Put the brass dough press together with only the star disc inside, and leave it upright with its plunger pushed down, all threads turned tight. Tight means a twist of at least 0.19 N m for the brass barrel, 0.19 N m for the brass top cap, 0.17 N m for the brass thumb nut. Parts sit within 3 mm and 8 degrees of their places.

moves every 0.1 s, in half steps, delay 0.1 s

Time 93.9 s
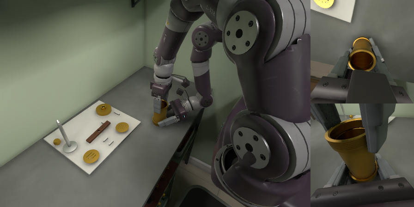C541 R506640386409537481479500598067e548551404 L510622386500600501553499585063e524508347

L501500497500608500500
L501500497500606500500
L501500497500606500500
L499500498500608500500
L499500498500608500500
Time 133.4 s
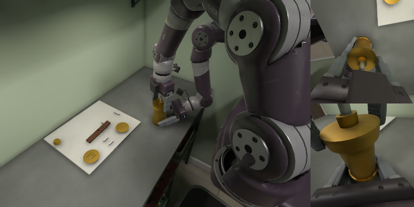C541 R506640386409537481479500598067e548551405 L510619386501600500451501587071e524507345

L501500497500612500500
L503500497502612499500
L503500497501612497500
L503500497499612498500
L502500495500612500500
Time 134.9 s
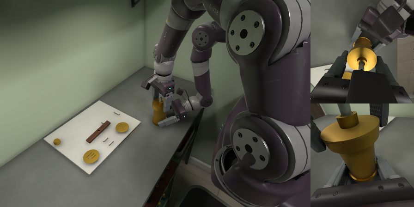C541 R506640386409537481479500598067e548551404 L510620386501600501545500411071e525507345

L498500494500602500500
L498500494500584500500
L499500496498564501500
L499500496498548501500
L499500496498530501500
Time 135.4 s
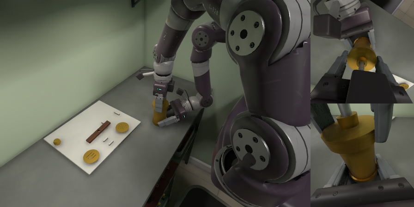C541 R506640386409537481480500598067e548551404 L510620386501600501468501405071e524507345

L499500496498514501500
hold
hold
L499500496498500501512
hold
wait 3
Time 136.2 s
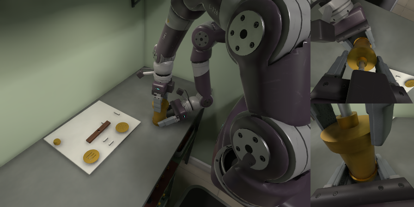C541 R506640386409537481480500598067e548551404 L510620386501600501460501408071e524507345

hold
L499494498
L499476498501488502500
L490458495501472502461
L454460484505448502500
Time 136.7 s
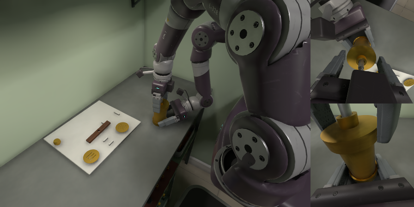C541 R506640386409537481479500598067e548551405 L510618386501600500463501407083e525506344

L417474474512430504500
L395496467515426507500
L388516465516428509500
L386526464516434509500
L387530463516438509500
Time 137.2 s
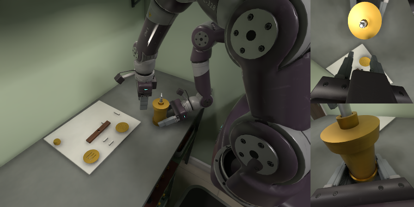C541 R506640386409537481479500598067e548551405 L488614380494599510521511403044e515503336

L387534463516440509500
L387534463518440509500
L394534463518444509500
L403530466515450507500
L426522475513462506500
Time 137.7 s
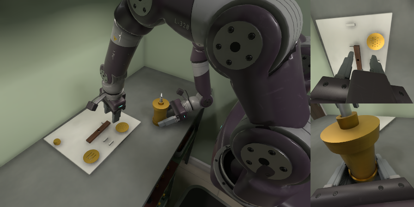C541 R506640386409537481479500598067e548551405 L457623370481596518568526432044e499512331

L452514483508474506500
L477506489504486505500
L494500496
hold
L500498500
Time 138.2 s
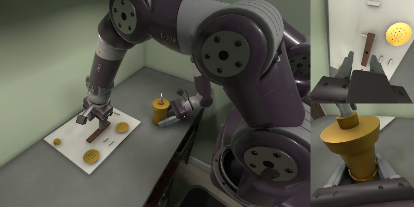C541 R506640386409537481479500598067e548551405 L445627367474595519580532450044e494517329

L499502498499500498500
L501516497492502484500
L503532497485504469500
L503540497485504463500
L502542495486502467500
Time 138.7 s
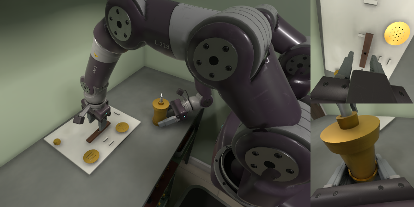C541 R506640386409537481479500598067e548551405 L445631366485598514582520447044e490522330

L502536495490502478500
L501528497496500489460
L502514499499500498460
L502504499501500502471
hold
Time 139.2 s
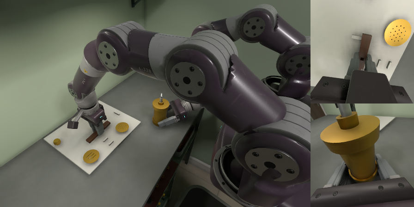C541 R506640386409537481479500598067e548551405 L445640366504600506583500445019e485535332

L502500499500500500500
hold
hold
L506480500500496500500
L514458504498486501500
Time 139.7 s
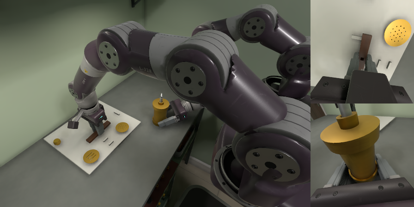C541 R506640386409537481479500598067e548551405 L445640366504600506584500445019e485535332

L536438511497462499500
L558428515497438497500
L573424521494420496500
L581426525494412494500
L583430524494410496500
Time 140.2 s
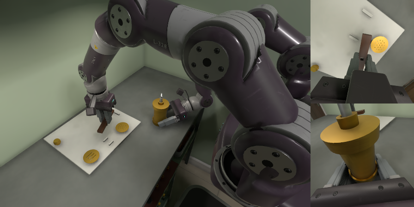C541 R506640386409537481479500598067e548551404 L456624370502600505599499486019e493518333

L583432524494408496500
L583436524496408495500
L583440524497408497500
L583446526495408498500
L583452526495408498500
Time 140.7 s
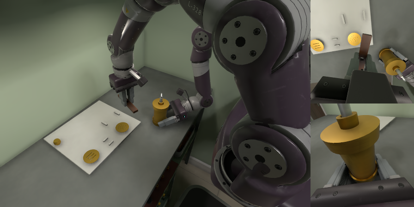C541 R506640386409537481479500598067e548551404 L479606376501600503575497566019e510502334

L585460525497408499500
L585470523498408501500
L583488524498410501500
L576506524500418500500
L559514517500438500500
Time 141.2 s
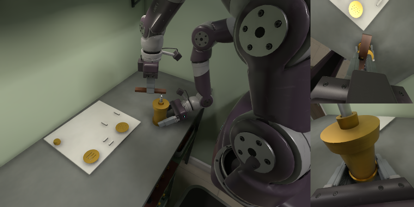C541 R506640386409537481479500598067e548551404 L501598383500600500499500600019e524495335

L540516511500458500500
L521510505500478500500
L508502499
hold
hold
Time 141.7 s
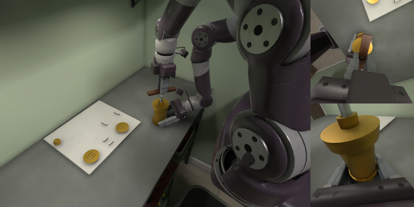C541 R506640386409537481479500598067e548551404 L510601386500600500465500594019e528496338

L501500497
L499504498
L499506498
L502508499
L502510499
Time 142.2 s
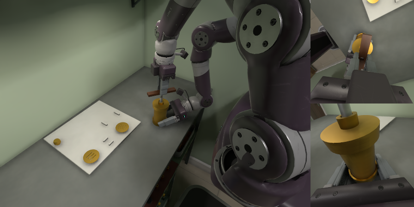C541 R506640386409537481479500598067e548551405 L510602386500600499465500594019e528497339

L501510497
L499508498
L501508497
L502508499
L502510499
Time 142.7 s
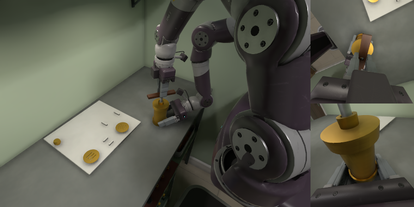C541 R506640386409537481479500598067e548551405 L510605386500600499465500594019e527498340

L501510497
L501510497
L501508497
L501504497
hold
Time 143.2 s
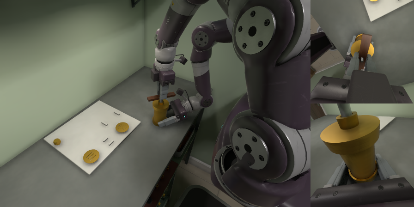C541 R506640386409537481479499598067e548551405 L510608386500600500465500594019e527500341

hold
R501498497500500500516 L502500499500500500521
hold
hold
L499498498
R511498500 L499486496
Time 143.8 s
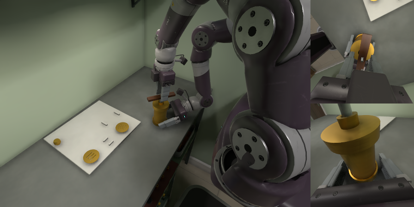C541 R506640386409537481479499598083e548551404 L510608386500600500465500594040e527500341

R529494505497500499500 L499466496
R555490510 L477458489503506501508
R577486515500498500500 L439466477507514502500
R585472519500496500464 L409484464508522504500
R579448521500494500500 L397504460509526507500
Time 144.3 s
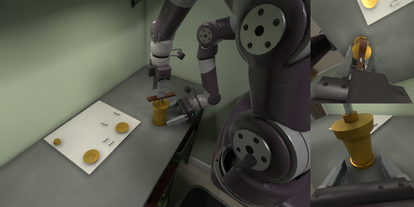C541 R517638388409537480479500598083e556551413 L504601384499600502470497595048e525496336

R560424519500492500500 L392520458508526510500
R535404515500488500500 L392528458506524511500
R515398512500486500500 L389532456505524513500
R505404509500486500500 L391536456505524515500
R503420508500488500500 L390536458503526516500
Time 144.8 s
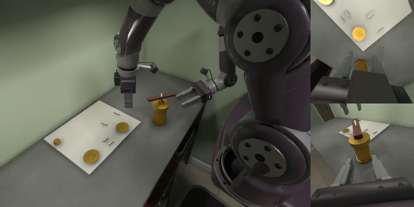C541 R531617393411538473471500596047e575529423 L475606374493599510494490599048e510500330

R502442506499492503500 L392534458502526516500
R501464502499494503500 L392534458500524519500
L392534458498524520500
L392534458498524518500
L390534458496524518500
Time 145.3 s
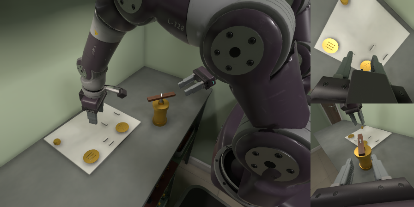C541 R531604395413538468465500594047e579514419 L445616363482597514519489598048e494510325

L394534459496522518500
R502498499 L401530461496520518500
L420526467495516517500
L443518476496512512500
L467510484496508508500
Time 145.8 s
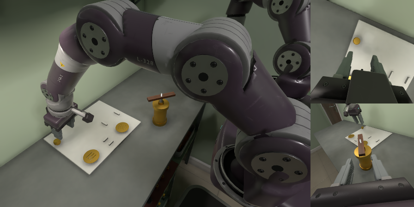C541 R531604395413538467465500594047e579514420 L418625353471595515539497592048e482525320

L487502494
hold
hold
hold
hold
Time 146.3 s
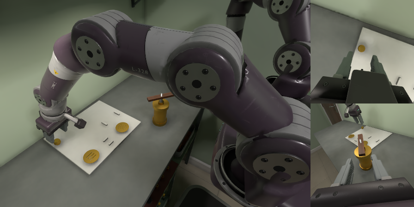C541 R531604395413538467465500594047e579514420 L413626351469594515542500591048e480528319

hold
L503498501
hold
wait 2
R485504493 L492518501
R470512487 L482536504
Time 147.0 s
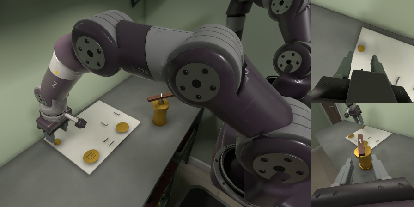C541 R531604395413538468465500594047e579514420 L413627351468594515542500591048e480528319

R462512484 L477546506501500502500
R462508484 L479544505
R469504485 L488536502
R477500489 L496526501
R487496494 L502514499
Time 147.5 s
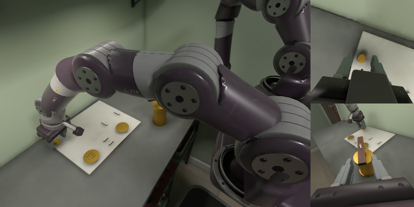C541 R521607391413538467465500594047e569517415 L408638353468594515542500591048e476541320

hold
hold
R503500501500500500460 L502496499500500500460
R502500499500500500460 L502498499500500500460
R502498499500500500462 L502500499500500500460
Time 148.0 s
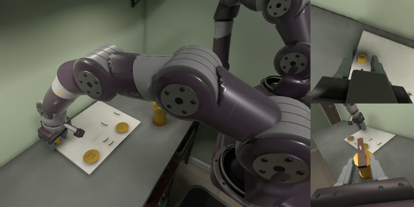C541 R520607391413538467465500594023e567517414 L408640353468594515542500591033e476543320

R502498499 L502498499500500500477
hold
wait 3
L509478501
L524456507501504502500
L555442517498512501500
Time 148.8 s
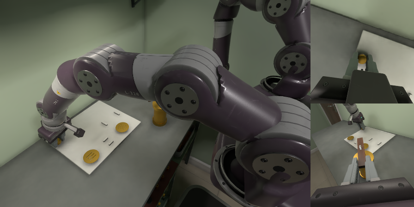C541 R520607391413538467465500594019e567517414 L408638353468594515542500591023e476541320

L584438528498518501500
L604440535497522499500
L611446537497524499500
L613452538497524499500
L613454538497524499500
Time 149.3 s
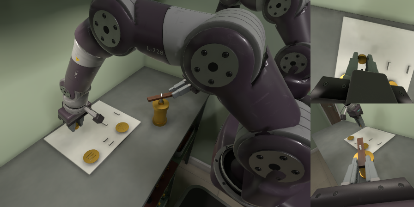C541 R520607391413538467465500594019e567517414 L430623360469593519556502583023e488518324

L614454540499524498500
L616454540499526498500
L618454539499526498500
L618456539499526498500
L616456540501526496500
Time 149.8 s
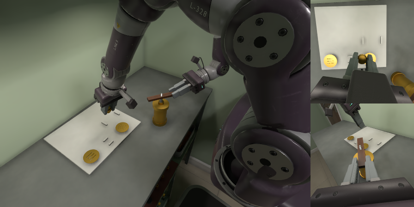C541 R520607391413538467465500594019e567517414 L461611371473593524573503568023e507502326

L616456540501526496500
L618458541501526497500
L618462541501526497500
L615470538501526496500
L608480534501526496500
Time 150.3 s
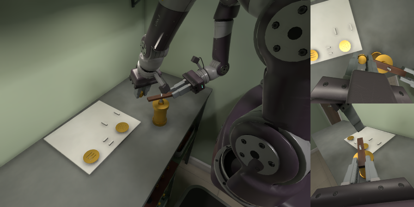C541 R520607391413538467465500594019e567517414 L491600381481593530587502549023e524492326

L581498526501520497500
L553510517501514497500
L526510508
L509502501502502499500
hold
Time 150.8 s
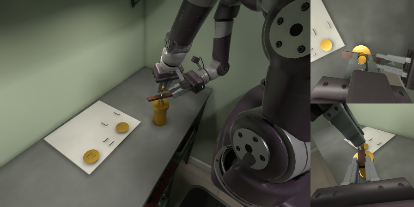C541 R520607391413538467465500594019e567517414 L510599388487594533594500535023e532491328

hold
hold
hold
L501506496
L500514494
L501514496
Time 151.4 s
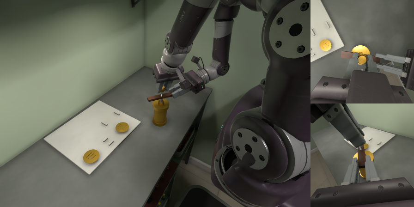C541 R520607391413538467465500594019e567517414 L510600388487593533594500535023e532491328

L501510497
hold
hold
hold
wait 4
L499502498
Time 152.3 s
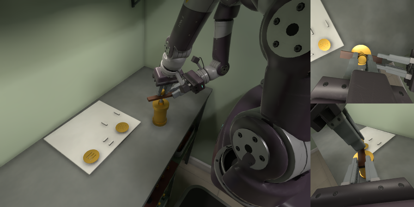C541 R520607391413538467465500594019e567517414 L510603387487593533594500535023e531492329

L499506498500500500514
hold
L501502497
L501500497
L501498497499496498500
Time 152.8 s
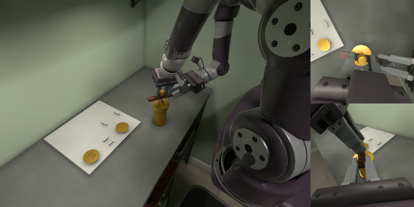C541 R520607391413538467465500594019e567517414 L510604387487593533594500535037e531493330

L501498497496474489500
L501498497493446479500
L501498497489428474500
L501498497486420473500
L501498496485416476500
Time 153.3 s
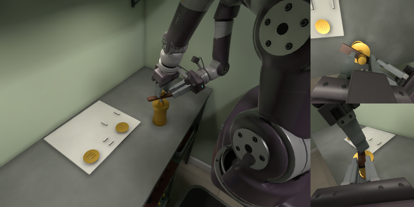C541 R520607391413538467465500594019e567517414 L510603387491597522570490571037e530494332

L502500495484412478500
L502500495481406481500
L501498497480404486500
L501498497488402491500
L501498497497400497500
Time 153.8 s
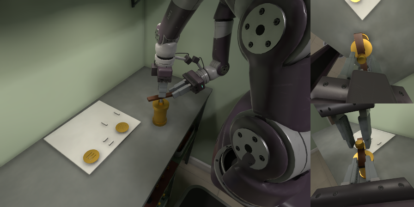C541 R520607391413538467465500594019e567517414 L510604387499600501488499599037e528498338

L501498497500400500500
L501498497500398500500
L501498497501396502500
L499498498501394502500
L499498498503394501500
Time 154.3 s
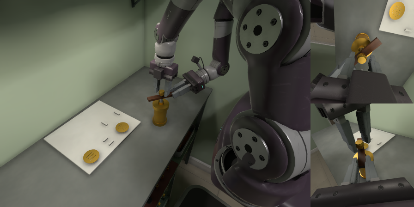C541 R520607391413538467465500594019e567517414 L510603387500600500411500546037e527498339

L501500497502400499500
L501500497500438500500
L501498497500478500500
hold
hold
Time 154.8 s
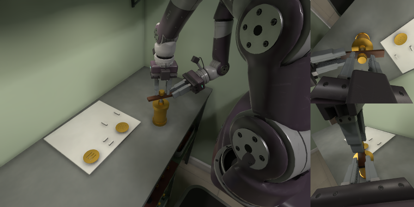C541 R520607391413538467465500594019e567517414 L510603387500600500401500489037e527498339

hold
hold
hold
L501500496
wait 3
L499498498500500500463
hold
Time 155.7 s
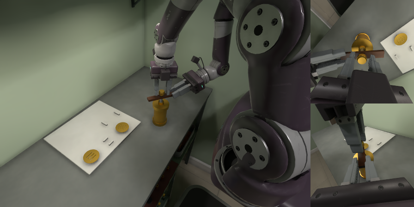C541 R520607391413538467465500594019e567517414 L510604386500600500401500490037e527498339

hold
hold
L499498498500526500500
L499498498500574500500
L499498498500606500500
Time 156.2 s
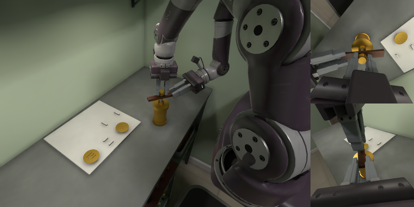C541 R520607391413538467465500594019e567517414 L510604387500600500400500497022e527498339

L499498498500616500500
L499498498500618500500
L499500498500618500500
L499500498500618500500
L499500498500620500500
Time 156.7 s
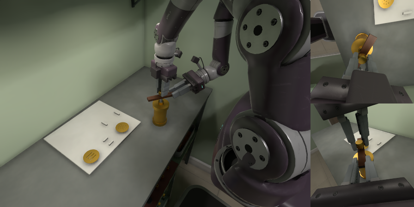C541 R520607391413538467465500594019e567517414 L510604387500600500449500586022e527498339

L499500498500618500500
L499500498500618500500
L499500498500618500500
L499500498500618500500
L499500498500618500500
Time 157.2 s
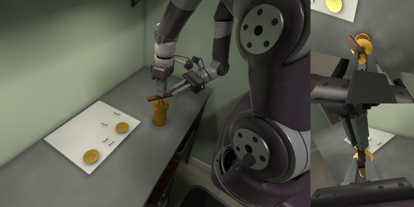C541 R520607391413538467465500594019e567517414 L510604387500600500556500583022e527498339

L499500498500618500500
L499500498498618501500
L499500498498618501500
L499500498500618500500
L499500498503618501500
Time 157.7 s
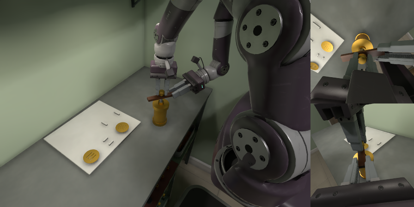C541 R520607391413538467465500594019e567517414 L510604387501600500599499486022e527498339

L499500498501616502500
L499500498500618500500
L499500498500618500500
L499500498500618500500
L501500497500618500500
